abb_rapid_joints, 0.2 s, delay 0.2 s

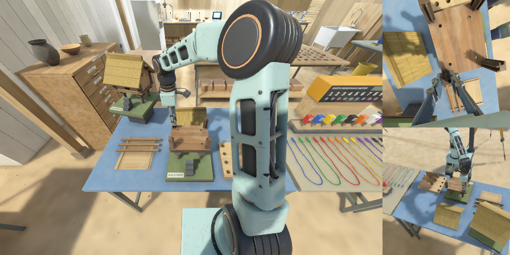R joints -5 28 30 91 -16 66 128, 485 228 193, -1 -2 -100, -100 -1 1, 22. Torso joints 340. Base. Head 0 47. Camera 0 135 652, 69 0 -73, 0 -100 0
MoveAbsJ [-5.3,28.2,29.7,91.3,-15.8,65.7,128.1], vmax, fine, tool0;
g_MoveTo 22.0;
Set_torso [340.1];
Set_base [0.0,0.0,0.0];
Set_head [0.0,46.7];

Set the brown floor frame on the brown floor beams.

MoveAbsJ [-6.2,29.5,29.0,92.1,-16.1,64.0,129.7], vmax, fine, tool0;
g_MoveTo 0.5;
Set_base [0.0,0.1,0.0];
